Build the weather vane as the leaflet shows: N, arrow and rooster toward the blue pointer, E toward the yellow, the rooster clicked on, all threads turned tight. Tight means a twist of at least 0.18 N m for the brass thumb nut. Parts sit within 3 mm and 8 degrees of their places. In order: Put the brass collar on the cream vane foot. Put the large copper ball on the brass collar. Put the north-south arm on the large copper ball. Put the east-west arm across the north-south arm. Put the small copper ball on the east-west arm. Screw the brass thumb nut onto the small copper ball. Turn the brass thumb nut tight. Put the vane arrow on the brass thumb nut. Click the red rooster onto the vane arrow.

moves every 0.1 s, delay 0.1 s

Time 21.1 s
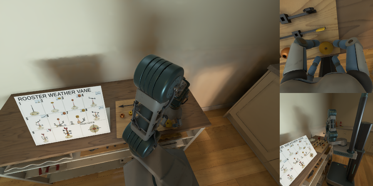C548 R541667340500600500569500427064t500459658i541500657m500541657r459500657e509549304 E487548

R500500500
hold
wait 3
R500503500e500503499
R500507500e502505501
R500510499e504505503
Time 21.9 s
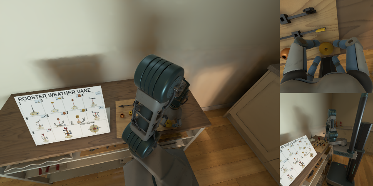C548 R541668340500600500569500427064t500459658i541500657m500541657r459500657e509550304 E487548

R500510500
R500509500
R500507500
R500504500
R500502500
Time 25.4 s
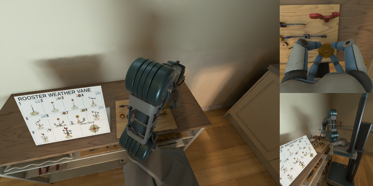C548 R535647364501599512585506447047t500466657i533500657m500533657r467500657e503548301 E487548

R489473544513478496500
R489474545513478496500
R488475545510478495500
R488477546507478495500
R488478548502479495500
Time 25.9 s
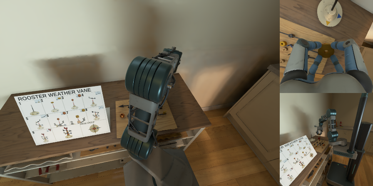C548 R528633388499595531599505487047t500466657i533500657m500533657r467500657e504549306 E487548

R488479549495481495500
R488482550489483496500
R488485550484486497500e516527570
R490489542485489498500e515531568
R493495526491494499500
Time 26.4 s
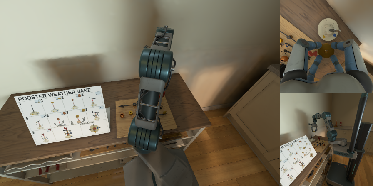C548 R521623414499599514598498519047t500466657i533500657m500533657r467500657e511560336 E487548

R497499513496498500500
R499499507498499500500
R499500508498499500500
R498501508
R498500508498500500500
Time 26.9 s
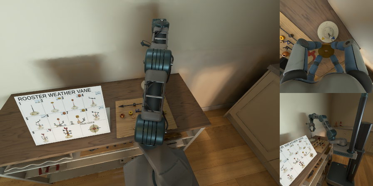C548 R519623421499600506597499523047t500466657i533500657m500533657r467500657e514565346 E487548

R498500508498499500500
R499500509498499500500
R498500511498499500500e519501515
R498500510498499500500e526499514
R500502507498499500500e522501510
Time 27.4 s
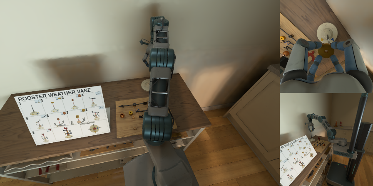C548 R518622426500600502597499525047t500466657i533500657m500533657r467500657e522568354 E487548

R499504507e510508510
R496504507t500505498m500487495e501511511
R497503505e498507508
R500500502500500501500e499503503
hold
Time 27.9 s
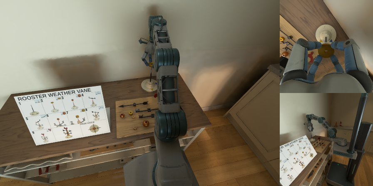C548 R517623429500600500597500526047t500466656i533500657m500533657r467500657e524571358 E487548

hold
hold
hold
hold
R497503500498500498500
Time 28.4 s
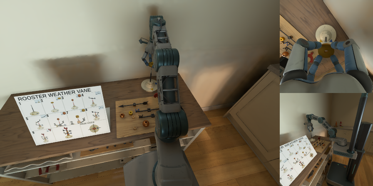C548 R517623429500600500597500526047t500466656i533500657m500533657r467500657e523571358 E487548

R497507499497500496500
R500510499498500496500e501509507
R501511499e500503502
R500512499
R500515500500500501500
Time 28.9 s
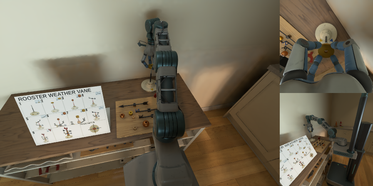C548 R516628429505600498597496526047t500466656i533500657m500533657r467500657e524576362 E487548

R501517500
R500519499
R500521499
R500522499
R500523499
